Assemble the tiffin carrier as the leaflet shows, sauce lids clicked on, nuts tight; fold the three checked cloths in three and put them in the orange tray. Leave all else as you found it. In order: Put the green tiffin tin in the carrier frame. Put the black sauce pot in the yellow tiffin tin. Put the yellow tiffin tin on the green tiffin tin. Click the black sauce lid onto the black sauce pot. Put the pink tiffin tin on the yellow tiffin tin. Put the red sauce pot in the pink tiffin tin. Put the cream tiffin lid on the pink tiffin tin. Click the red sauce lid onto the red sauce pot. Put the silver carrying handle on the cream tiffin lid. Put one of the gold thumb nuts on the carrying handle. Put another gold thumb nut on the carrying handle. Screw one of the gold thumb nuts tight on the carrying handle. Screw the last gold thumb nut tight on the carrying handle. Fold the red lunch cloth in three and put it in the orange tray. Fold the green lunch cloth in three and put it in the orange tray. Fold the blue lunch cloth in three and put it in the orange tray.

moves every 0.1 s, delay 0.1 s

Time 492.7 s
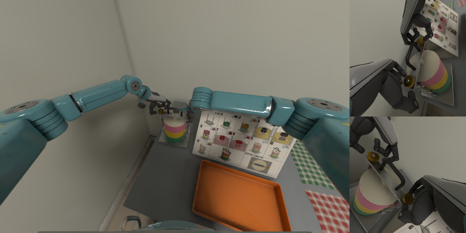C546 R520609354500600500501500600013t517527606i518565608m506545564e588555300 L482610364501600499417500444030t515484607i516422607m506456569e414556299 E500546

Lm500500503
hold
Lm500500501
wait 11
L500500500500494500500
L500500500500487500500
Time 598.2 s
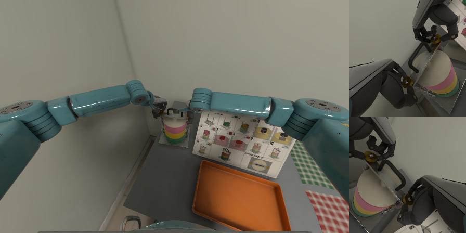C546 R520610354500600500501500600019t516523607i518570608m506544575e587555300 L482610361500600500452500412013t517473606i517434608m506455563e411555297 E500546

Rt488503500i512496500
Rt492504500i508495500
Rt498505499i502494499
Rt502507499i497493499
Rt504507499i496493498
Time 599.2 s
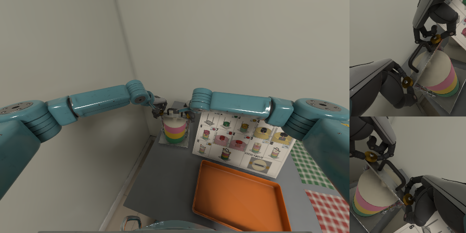C546 R520610354500600500501500600009t507530607i527564608m506544575e587555300 L482610361500600500452500412013t517473606i517434608m506455563e411555298 E500546

Rt509501498i494497498
Rt509501498i494496498
Rt509501498
Rt507502498i497496498
Rt504497499i498501500
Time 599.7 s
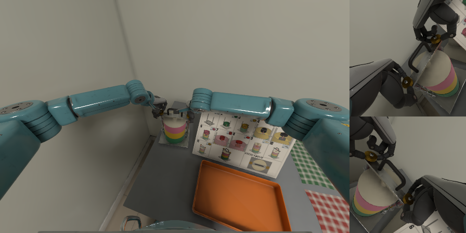C546 R520610354500600500501500600011t513529607i519565608m506544575e588555300 L482610361500600500452500412013t517473606i517434608m506455563e411555297 E500546

Rt504495499i499504500
Rt502495500i500504500
Rt497498500i504503500
Rt491500500i509500500
Rt488502500i512497500
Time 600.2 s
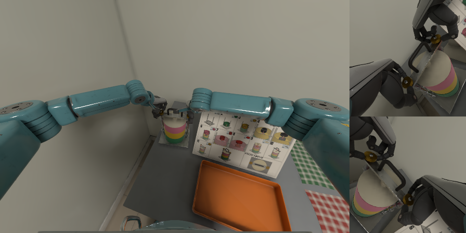C546 R520610354500600500501500600018t513524607i522570608m506544575e587555300 L482610361500600500452500412013t517473606i517434608m506455563e411555297 E500546

Rt490503500i510495500
Rt495504500i504494500
Rt501506499i499493499
Rt504508499i496493498
Rt505506499
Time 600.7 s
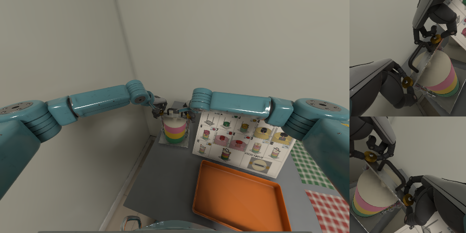C546 R520610354500600500501500600010t504528606i530562608m506544575e587555300 L482610361500600500452500412013t517473606i517434608m506455563e411555297 E500546

Ri497497498
Rt505503499i496497499
Rt506503499i495498499
Rt507502498i494497498
Rt508501498i494497498
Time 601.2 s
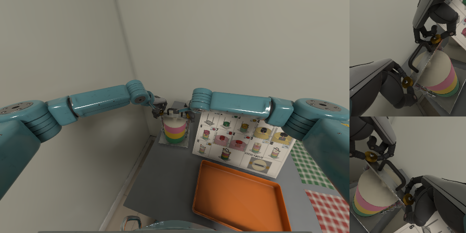C546 R520610354500600500501500600009t508530607i525564609m506544575e588555300 L482610361500600500452500412013t517473606i517434608m506455563e411555298 E500546

Rt509501498i495496498
Rt509501498i496496498
Rt508502498i497496498
Rt505497499i497501499
Rt504496499i498503499
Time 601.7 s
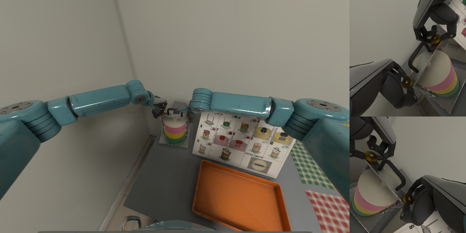C546 R520610354500600500501500600012t514528607i518566608m506544575e588555300 L482610361500600500452500412013t517473606i517434608m506455563e411555297 E500546

Rt503495500i499504500
Rt499497500i502503500
Rt493499500i507501500
Rt488502500i511498500
Rt488503500i512496500
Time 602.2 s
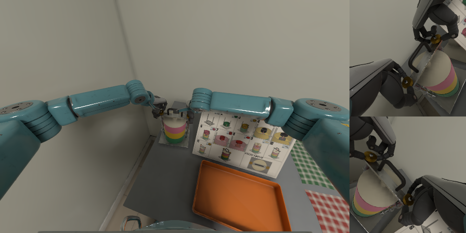C546 R520610354500600500501500600018t512523607i522569608m506544575e587555300 L482610361500600500452500412013t517473606i517434608m506455563e411555297 E500546

Rt493504500i507495500
Rt499505499i501494499
Rt503507499i496493499
Rt504507499i496493499
Rt505505500i497496499
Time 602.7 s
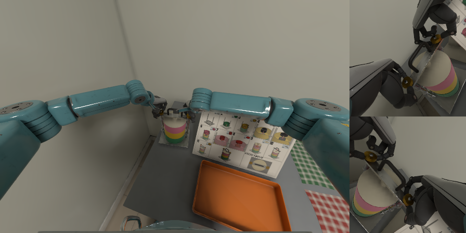C546 R520610354500600500501500600009t504529606i529562607m506544575e587555300 L482610361500600500452500412013t517473606i517434608m506455563e411555297 E500546

Rt505504499i497497498 Lt499495498
Rt506503498i496497498
Rt507502498i495498498
Rt508502498i494497498
Rt509501498i494497498
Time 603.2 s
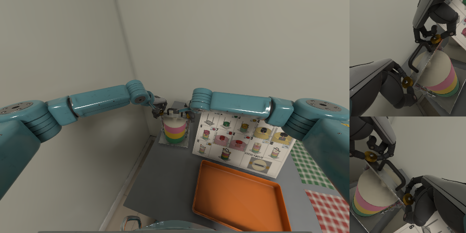C546 R520610354500600500501500600009t508530607i525564608m506544575e587555300 L482610361500600500452500412013t517473606i517434608m506455563e411555298 E500546

Rt509501498i495496498
Rt508502498i496496498
hold
Rt504496500i498502500
Rt504495500i499505500
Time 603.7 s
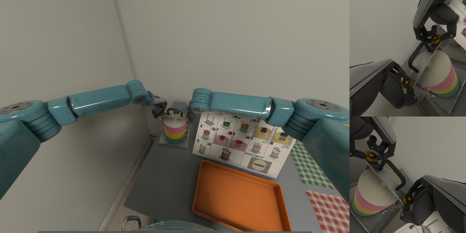C546 R520610354500600500501500600012t514528607i518566608m506544575e588555300 L482610361500600500452500412013t517473606i517434608m506455563e411555297 E500546

Rt502495500i501504500
Rt496498500i505502500
Rt490501500i510499500
Rt488503500i512496500
Rt491503499i509495499
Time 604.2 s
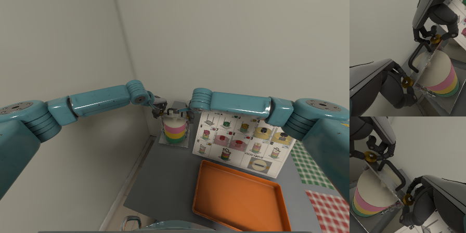C546 R520610354500600500501500600017t508525607i527568608m506544575e587555300 L482610361500600500452500412013t517473606i517434608m506455563e411555297 E500546

Rt497504499i503494499
Rt502506499i498493499
Rt504508499i496493499
Rt504506500i496495499
Rt504504499
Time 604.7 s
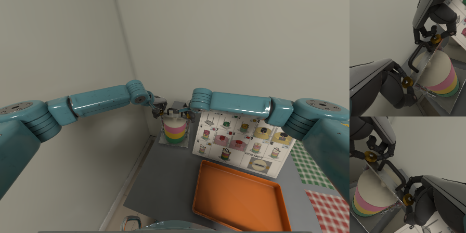C546 R520610354500600500501500600008t505529606i529561608m506544575e587555300 L482610361500600500452500412013t517473606i517434608m506455563e411555297 E500546

Rt505503499i496497499
Rt506503498i495498498
Rt507502498i494498498
Rt508501498i494497498
Rt509501498i495496498
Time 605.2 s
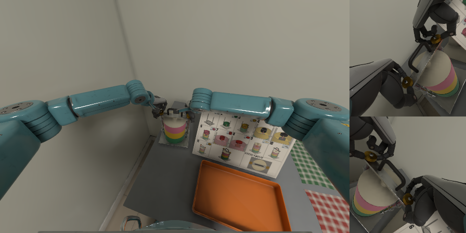C546 R520610354500600500501500600009t508530607i524565608m506544575e587555300 L482610361500600500452500412013t517473606i517434608m506455563e411555298 E500546

Rt509501498i496496498
Rt508502498i497496498
Rt505497499i497501499
Rt504495500i498504500
Rt503495500i500504500
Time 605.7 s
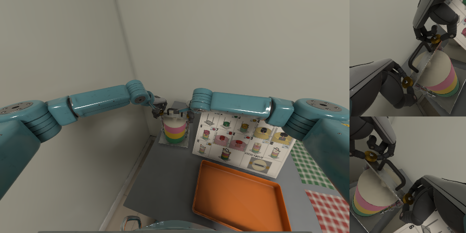C546 R520610354500600500501500600015t516526607i517567608m506544575e588555300 L482610361500600500452500412013t517473606i517434608m506455563e411555297 E500546

Rt498497500i504503500
Rt492500500i508500500
Rt488502500i511497500
Rt488503500i510496500
Rt494504499i506495499
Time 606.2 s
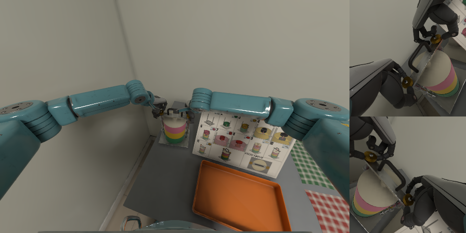C546 R520610354500600500501500600017t507524607i527568608m506544575e587555300 L482610361500600500452500412013t517473606i517434608m506455563e411555297 E500546

Rt500506499i500494499
Rt504508499i496492499
Rt505506500i496494499
Ri497496499
Rt505504499i497497498
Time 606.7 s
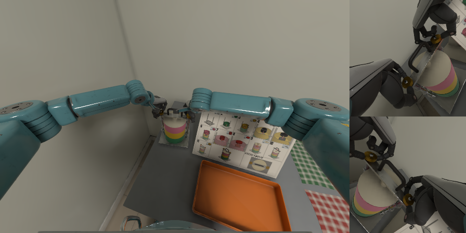C546 R520610354500600500501500600008t505529607i529562608m506544575e587555300 L482610361500600500452500412013t517473606i517434608m506455563e411555297 E500546

Rt506503498i496497498
Rt507502498i495498498
Rt508501498i494497498
R500501501t509501498i494497498
Rt509501498i495496498
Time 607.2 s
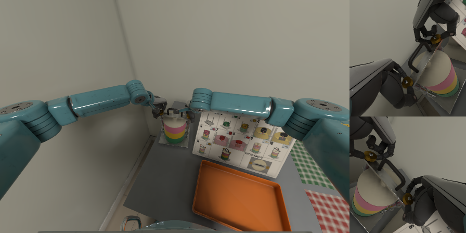C546 R520610354500600500501500600010t509529607i523565608m506544575e588555300 L482610361500600500452500412013t517473606i517434608m506455563e411555298 E500546

Rt508502498i496496498
Rt505497500i497500500
Rt504496500i498503500
Rt504495500i499505500
Rt500497499i501504499
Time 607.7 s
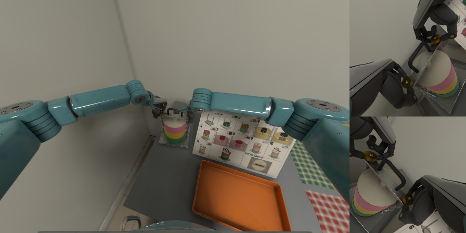C546 R520610354500600500501500600015t516525607i518567608m506544575e588555300 L482610361500600500452500412013t517473606i517434608m506455563e411555297 E500546

Rt494499500i506501500
Rt489501500i511498500
Rt488503500i512496500
Rt492503500i508495500
Rt498505499i502494499
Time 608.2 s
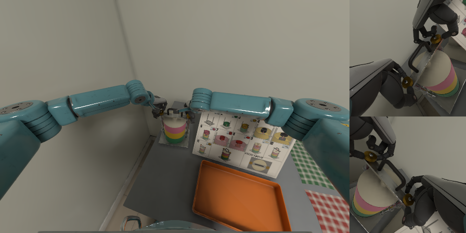C546 R520610354500600500501500600015t504526607i531566608m506544575e587555300 L482610361500600500452500412013t517473606i517434608m506455563e411555297 E500546

Rt502507499i497493499
Rt504508499i496493498
Rt504505500i496495499
Rt505504499i497497499
Rt506503499i496497499
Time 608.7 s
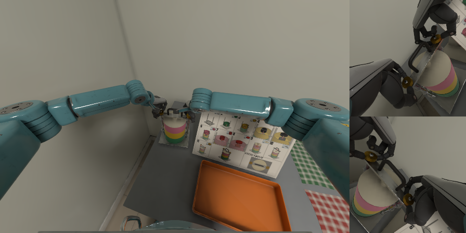C546 R520610354500600500501500600008t506530607i528562608m506544575e587555300 L482610361500600500452500412013t517473606i517434608m506455563e411555297 E500546

Rt507502498i495498498
Rt507501498i494497498
Rt508501498i494497498
Rt509501498i495496498
Rt509502498i496496498
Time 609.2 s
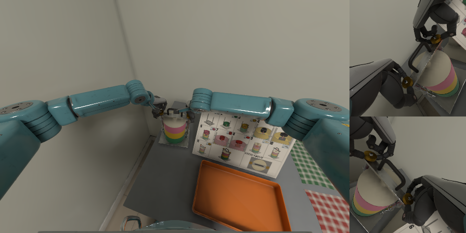C546 R520610354500600500501500600010t510529607i522565608m506544575e588555300 L482610361500600500452500412013t517473606i517434608m506455563e411555297 E500546

Ri497496498
Rt504497500i497502500
Rt504495500i499504500
Rt502495500i500504500
Rt497497500i504503500
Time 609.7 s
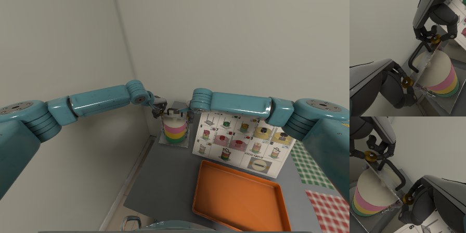C546 R520610354500600500501500600016t516525607i518568608m506544575e588555300 L482610361500600500452500412013t517473606i517434608m506455563e411555297 E500546

Rt491500500i509500500
Rt488502500i512497500
Rt490504499i510495499
Rt495505499i504494499
Rt501506499i499493499
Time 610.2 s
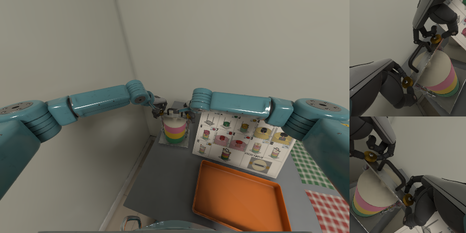C546 R520610354500600500501500600014t504526606i531566608m506544575e587555300 L482610361500600500452500412013t517473606i517434608m506455563e411555297 E500546

Rt504507499i496493499
Rt504505500
Rt505504500i497497499
Ri496497498
Rt506503498i495498498
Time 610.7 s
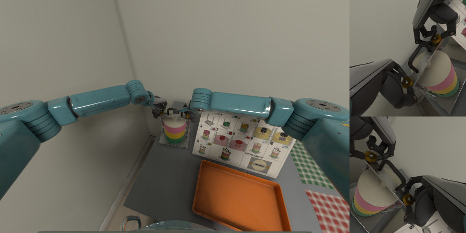C546 R520610354500600500501500600008t506530607i528562608m506544575e587555300 L482610361500600500452500412013t517473606i517434608m506455563e411555297 E500546

Rt507502498i494497498
Rt508501498i494497498
Rt509501498i495496498
Rt509502498i496496498
Rt508502498i497496498
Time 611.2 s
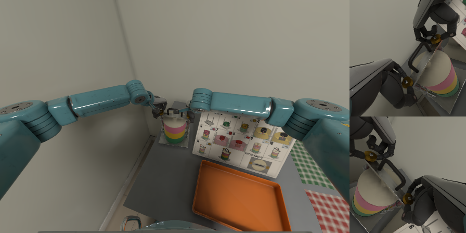C546 R520610354500600500501500600011t512529607i520565608m506544575e588555300 L482610361500600500452500412013t517473606i517434608m506455563e411555297 E500546

Rt505497500i497500500
Rt504496500i498503500
Rt503495500i499505500
Rt499497499i503504499
Rt493499500i507501500
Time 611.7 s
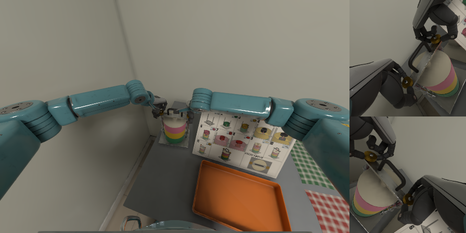C546 R520610354500600500501500600018t517524607i517569608m506544575e588555300 L482610361500600500452500412013t517473606i517434608m506455563e411555297 E500546

Rt488502500i511497500
Rt488503500i511495500
Rt493504500i507495500
Rt499505499i501494499
Rt503507499i497493499
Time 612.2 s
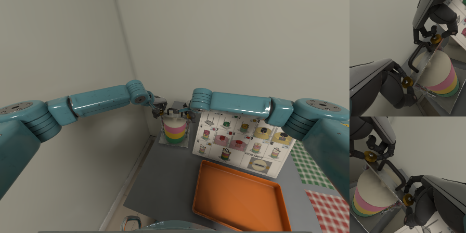C546 R520610354500600500501500600013t503527607i531565608m506544575e587555300 L482610361500600500452500412013t517473606i517434608m506455563e411555297 E500546

Rt504507499i496493499
Rt505505499i497496499
Rt505504499i496497498
Rt506503499i496498498
Rt507502498i495498498
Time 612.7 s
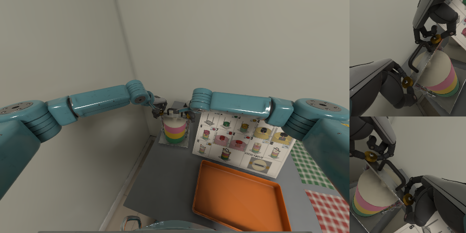C546 R520610354500600500501500600008t506530607i528562608m506544575e587555300 L482610361500600500452500412013t517473606i517434608m506455563e411555297 E500546

Rt508501498i494497498
Rt509501498i494496498
Rt509501498i495496498
Rt508502498i496496498
Rt507502498
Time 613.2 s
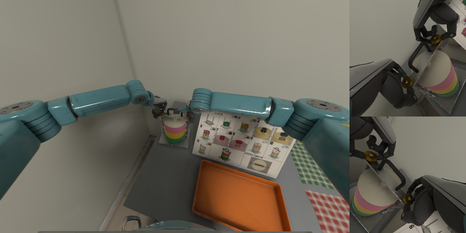C546 R520610354500600500501500600011t513529607i520565608m506544575e588555300 L482610361500600500452500412013t517473606i517434608m506455563e411555297 E500546

Rt504496500i498502500
Rt503495500i499505500
Rt501495500i501504500
Rt496498500i505502500
Rt490501500i509499500
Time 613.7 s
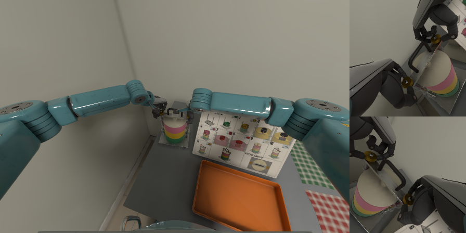C546 R520610354500600500501500600018t516523607i518570608m506544575e588555300 L482610361500600500452500412013t517473606i517434608m506455563e411555297 E500546

Rt487503500i511496500
Rt490503499i508495499
Rt496505499i503494499
Rt502507499i498493499
Rt505508499i497493499
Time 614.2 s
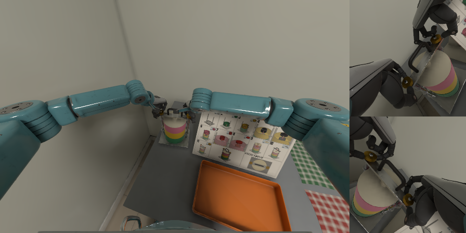C546 R520610354500600500501500600010t504528606i529563607m506544575e587555300 L482610361500600500452500412013t517473606i517434608m506455563e411555297 E500546

Rt505505500i497495499
Ri497497499
Rt506503499i496497498
Rt507503498i495498498
Rt508501498i494497498
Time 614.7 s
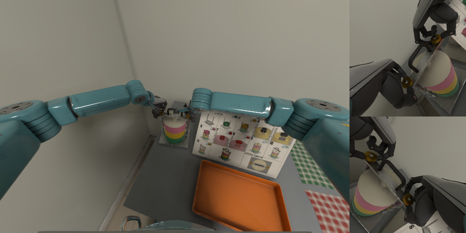C546 R520610354500600500501500600008t505530607i527563608m506544575e587555300 L482610361500600500452500412013t517473606i517434608m506455563e411555297 E500546

Rt509501498i494497498
Rt510501498i495496498
Ri495496498
Rt508502498
Rt504497500i497501500
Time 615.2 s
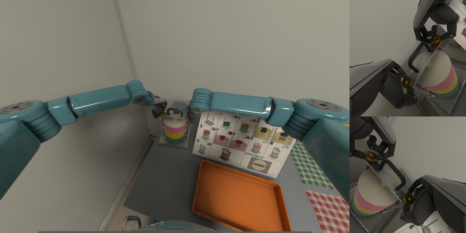C546 R520610354500600500501500600011t513529607i519566608m506544575e588555300 L482610361500600500452500412013t517473606i517434608m506455563e411555297 E500546

Rt504495500i499504500
Ri500504500
Rt498497499i504503499
Rt492500500i509500500
Rt488502500i512497500
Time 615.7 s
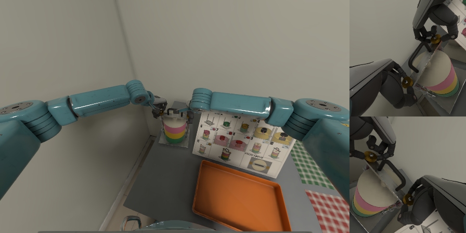C546 R520610354500600500501500600018t515523607i519570608m506544575e587555300 L482610361500600500452500412013t517473606i517434608m506455563e411555297 E500546

Rt488503500i510496500
Rt494504499i505495499
Rt500506499i500494499
Rt504507499i497492499
Rt505506500i496494499
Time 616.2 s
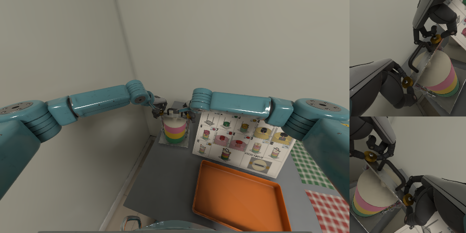C546 R520610354500600500501500600009t505529606i530562607m506544575e587555300 L482610361500600500452500412013t517473606i517434608m506455563e411555297 E500546

hold
Rt505503499i496497499
Rt506503499i496498499
Rt508502498i495498498
Rt508501498i494497498
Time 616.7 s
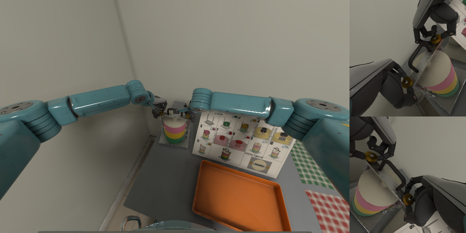C546 R520610354500600500501500600009t506530607i527563608m506544575e587555300 L482610361500600500452500412013t517473606i517434608m506455563e411555298 E500546

Rt510501498i494496498
Ri494496498
Rt508502498
Rt505497499i497500499
Rt504496499i498503499
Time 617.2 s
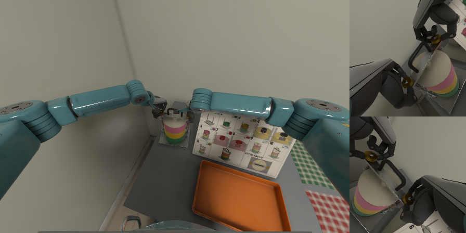C546 R520610354500600500501500600012t514528607i518566608m506544575e588555300 L482610361500600500452500412013t517473606i517434608m506455563e411555297 E500546

Rt503495500i499505500
Rt500497500i502504500
Rt494499500i506501500
Rt489501500i511498500
Rt487503500i511496500
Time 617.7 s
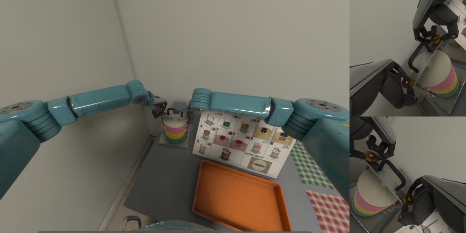C546 R520610354500600500501500600019t513523607i521570608m506544575e587555300 L482610361500600500452500412013t517473606i517434608m506455563e411555297 E500546

Rt492504500i508495500
Rt498505499i502494499
Rt503507499i498493499
Rt504507499i496493499
Rt504505500
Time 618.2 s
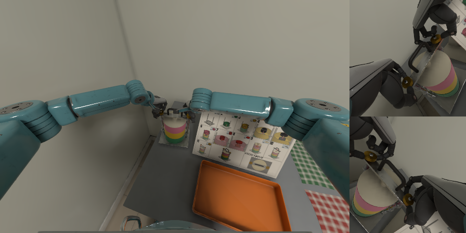C546 R520610354500600500501500600008t505529606i529561607m506544575e587555300 L482610361500600500452500412013t517473606i517434608m506455563e411555297 E500546

Rt505504499i497497499
Rt506503499i496498498
Rt507502498i495498498
R500501501t508501498i494497498
Rt509501498i494497498
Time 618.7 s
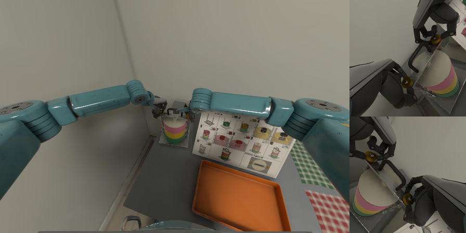C546 R520610354500600500501500600009t508530607i526564608m506544575e587555300 L482610361500600500452500412013t517473606i517434608m506455563e411555298 E500546

Rt508502498i494496498
Rt507502498i495496498
Rt507502498
Rt505501498i499497498
Rt504498499i500501499
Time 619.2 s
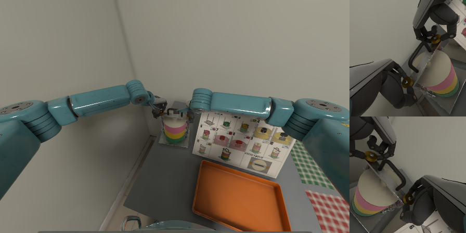C546 R520610354500600500501500600011t514528607i518565608m506544575e588555300 L482610361500600500452500412013t517473606i517434608m506455563e411555297 E500546

Rt503495500i500504500
Ri499504500
hold
hold
hold
hold
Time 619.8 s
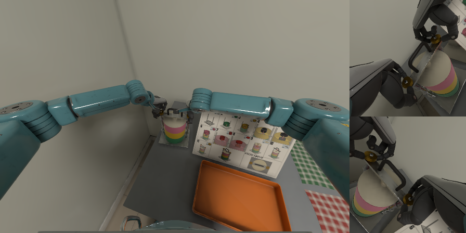C546 R520610354500600500501500600019t517523607i517570608m506544575e587555300 L482610361500600500452500412013t517473606i517434608m506455563e411555297 E500546

Ri500501500
Rt499499500m500499499
hold
R500500500500498500500t500502500i500499500
R501500500500495500500t500505499i500496499m500500499
R501500500500492500500t500501500i500499500m500500501
R501499500500491500500t500503499i500497499m500500499
R501499501500492500500t501506498i501495498m500500497
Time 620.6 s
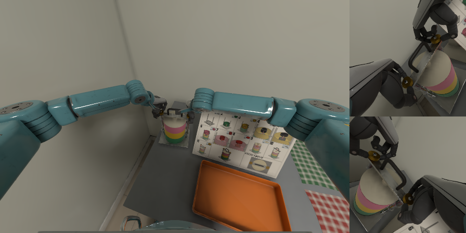C546 R520610354500600500493500600016t517525606i517569607m506544574e589555300 L482610361500600500452500412013t517473606i517434608m506455563e411555297 E500546

Ri501494498
Rt500498500i500502501m500500501
Rm500500503
Rt500501500i500499501m500500502
Rt501507498i501493498m500500498
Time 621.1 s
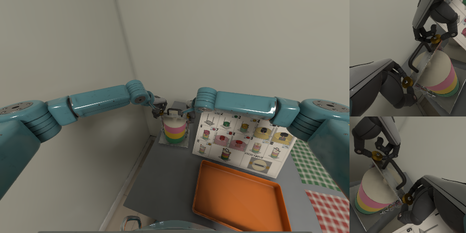C546 R520610355500600500488500599016t517525606i517568607m506544574e590555299 L482610361500600500452500412013t517473606i517434608m506455563e411555297 E500546

Rt501511497i502489496m500500497
Rt501511496m500500497
Rt501511496i502491496m500500497
Rm500500497
Ri501491496m500500497
Rm500500497
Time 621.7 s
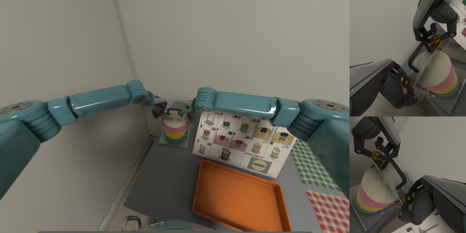C546 R520610354500600500488500599011t518528606i519565607m507544569e590555299 L482610361500600500452500412013t517473606i517434608m506455563e411555297 E500546

hold
Rm500500497
Lt498495498
hold
R500500500500501500500m500501498
R500500500500503500500
R500500501500504500500
